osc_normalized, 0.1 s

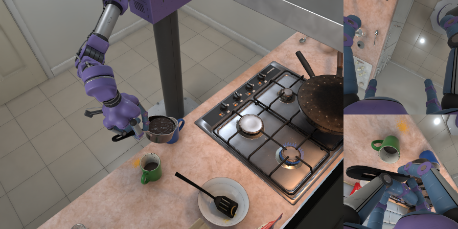R 562 -662 225, 18 15 -97, 0 99 15, 0, tips 0 29 128, 10 -6 173, 0 38 187, -10 -6 174. L 345 358 420, 28 -10 -95, -44 -90 -3, 195, tips 0 110 179, 110 0 179, 0 -110 179, -110 0 179. Camera 1104 -930 1061, -48 39 -79, 70 71 -8

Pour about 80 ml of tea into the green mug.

[-0.002, 0.025, -0.006, -0.003, -0.003, 0.024, 1.00, 0.000, 0.000, 0.000, 0.000, 0.000, 0.000, 0.000, 0.000, 0.000, 0.000, 0.000, 0.000, 0.001, 0.000, 0.000, 0.000, 0.000, 0.000, -1.00, 0.000, 0.000, 0.000, 0.000, 0.000, 0.000, 0.000, 0.000, 0.000, 0.000, 0.000, 0.000]
